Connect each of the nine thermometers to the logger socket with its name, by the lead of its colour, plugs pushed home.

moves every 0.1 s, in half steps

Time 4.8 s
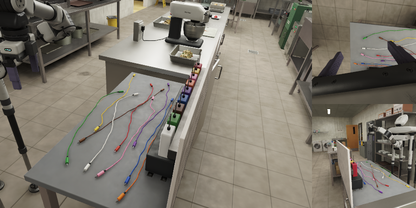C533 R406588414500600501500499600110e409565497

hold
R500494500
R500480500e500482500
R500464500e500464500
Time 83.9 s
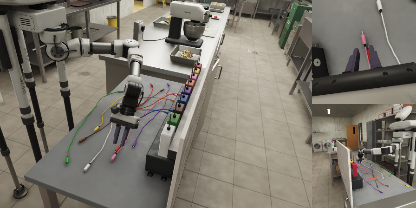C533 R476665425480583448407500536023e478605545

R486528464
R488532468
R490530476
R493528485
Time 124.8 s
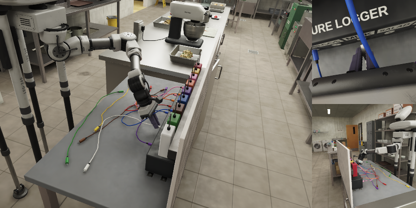C533 R518668462547587484468500405010e473600560

R510500497
R510498497
hold
hold
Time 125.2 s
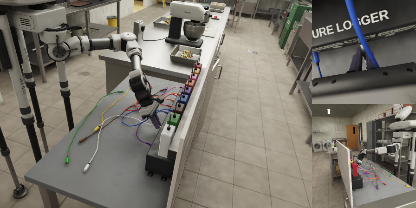C533 R519667462547587484467500405010e473600559

hold
R508502498
R513502496
R517502494
R517502494
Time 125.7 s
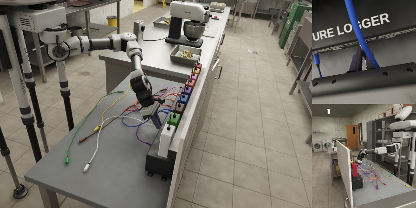C533 R521667461547587484468500405010e473600558

hold
R510502497
hold
hold
R506502498499502498500
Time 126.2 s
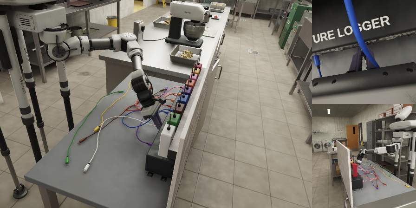C533 R521667461547587484468500405010e474600558

R502502499
R500502500
R498502501500500500513
hold
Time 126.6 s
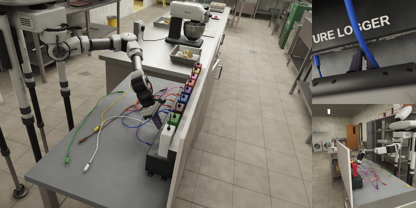C533 R521667461547587483467500406010e473600558

hold
hold
hold
hold
R500498500
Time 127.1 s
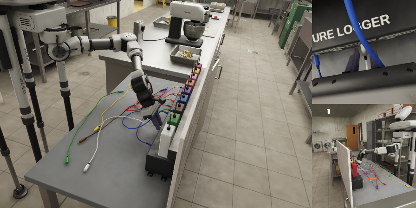C533 R521668461547587484467500406023e473600558

R496494501
R490488503
R475478506500502500500
R459466509500506500500
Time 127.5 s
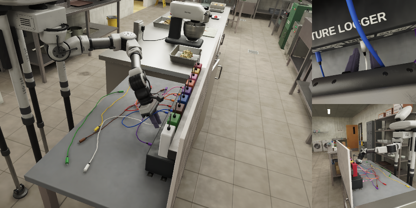C533 R519665462547587483467500406023e473599560

R439460511499518498500e479464538
R428458511499530498500e472466549
R420462507499538498500e469472552
R418466501500540500500
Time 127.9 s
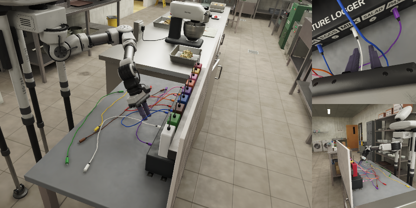C533 R503656464544586473448500415023e468593568

R416470494500540500500
R417474491498542501500
R415476485498542501500
R416478481497542499500
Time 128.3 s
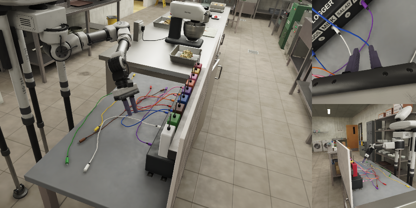C533 R486651462535585461426500433023e463590575

R416482475499542498500
R419486470498540501500
R421490464498540501500
R421492458498542501500
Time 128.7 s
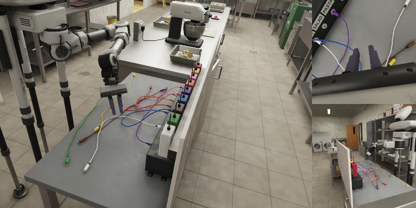C533 R470648456523585452410500457023e463589575

R424496453498542501500
R428500446498542501500
R435506441498542501500
R441512435498542501500e537506438
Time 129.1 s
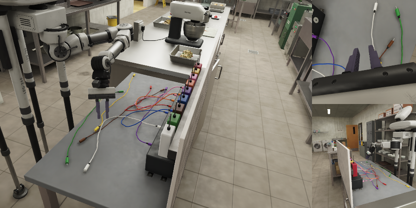C533 R457648447510584447402500481023e468590567

R450516430498540501500
R457522426498540501500
R467528418498540501500
R478536413498536501500
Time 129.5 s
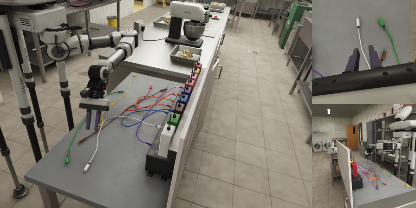C533 R448653430493583445401500513023e476593551

R495546407498522501500
R508554407
R519554422
R522548445499500498500
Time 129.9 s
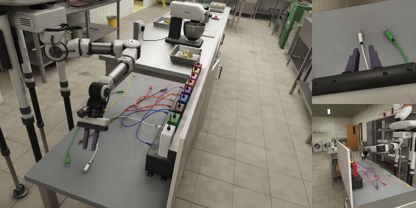C533 R449664413488583446402499519023e480601533

R517534469
R508518487
hold
hold
hold
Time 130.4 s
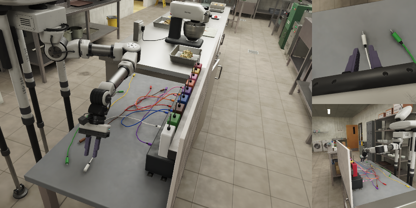C533 R450667410489583445402500520023e481604529

R496504487
R493510473500502500500
R490516468500504500500
R491520471500504500500
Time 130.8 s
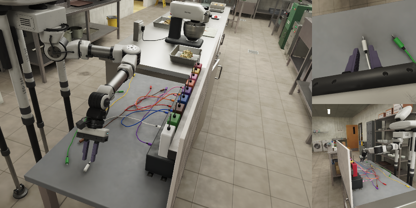C533 R449669405488583446402500521023e481605524

R493524479
R496526487
R498522492
R499514496
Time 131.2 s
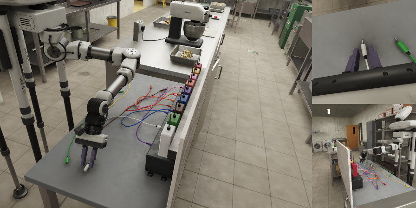C533 R448674403488583446402500522023e481608521

R501506497
hold
R500502500
R500500500500500500477
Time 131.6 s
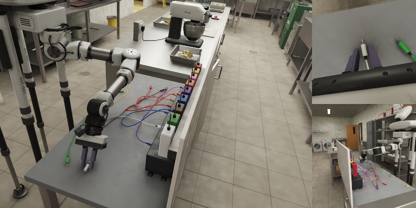C533 R448675402488583445402500522023e481609520

hold
hold
hold
hold
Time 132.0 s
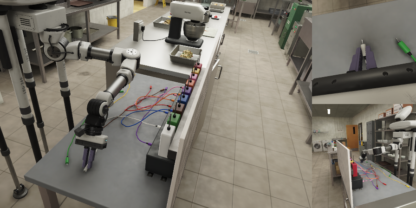C533 R448674402488583445402500522010e481609520

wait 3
R501492502
R503480501500498500500
R511462501500492500500
R521450500500482500500
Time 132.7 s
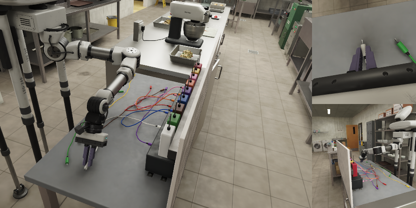C533 R449672402488583445402500521010e481607521

R532448500500472500500
R540452500500464500500
R545458502500460500500
R549460501500460500500
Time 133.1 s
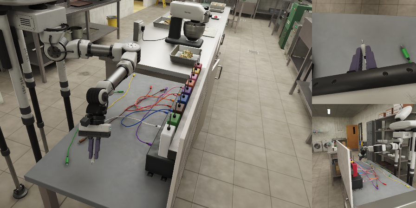C533 R457661403501583444400500497010e481601522

R551462502499460498500
R553464502499460498500
R556466503499460498500
R556468503500460500500
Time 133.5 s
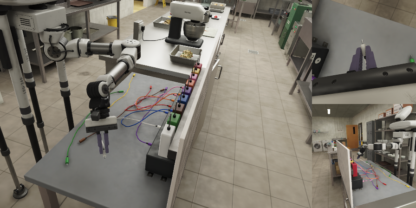C533 R467654403517583447405500470010e481597522

R556470503500458500500
R556470503500458500500
R558470502500460500500
R558472502500460500500
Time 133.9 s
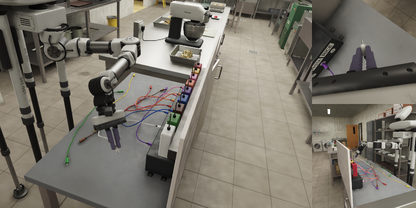C533 R477648403529583453415500447010e480593519

R558472502499460498500
R558472502499460498500e495472478
R558474502500460500500e495474477
R558476502500460500500e495482470
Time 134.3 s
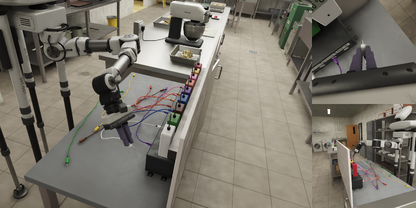C533 R490642404542583464436499423010e480588515

R557478501500460500500
R557478501499460498500
R556482499499464498500
R551490496501472497500
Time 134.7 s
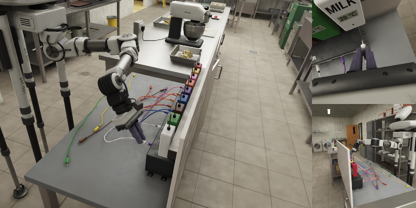C533 R502638404551583476459499409010e478586508

R542498493502482499500
R529502493500490500500
hold
hold
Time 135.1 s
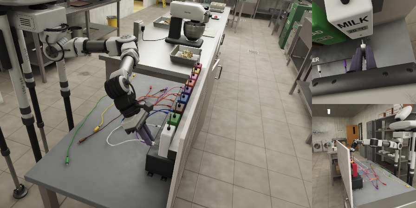C533 R508638402553583482467500405010e478587504

R500500500
hold
hold
R506500498
R510500497500498500500
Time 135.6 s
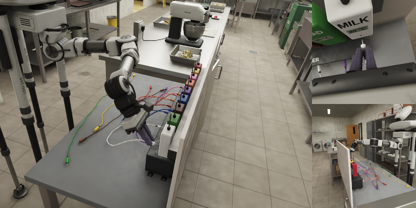C533 R508638402553583481467500406010e478587504

R511500496
R510500497
R510500497
R511500496
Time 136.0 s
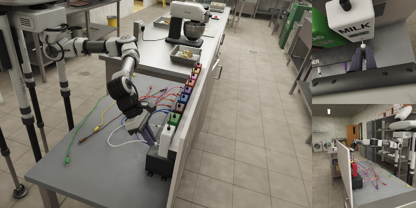C533 R510638402553583482468500405010e478587503

R515500495
R519500494
R521502493
R521502493
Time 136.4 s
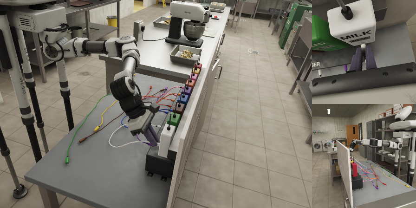C533 R513638401553583482468500405010e477587502

R519502494
hold
hold
R508502498
R504502499
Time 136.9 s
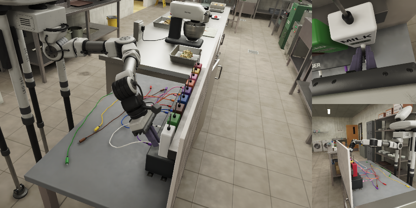C533 R514638400552584482468500405010e477588502

R502502499
R500502500499500498513
hold
hold
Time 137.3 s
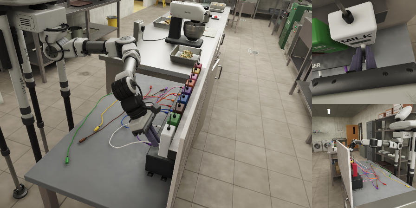C533 R514638401553583482468500405017e477587502

hold
hold
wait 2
R496494501
R491486505
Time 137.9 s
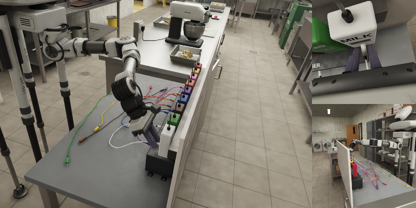C533 R514638401553583482468500405023e477587502

R483476512
R476472523
R471472547500496500500
R471474574500490500500
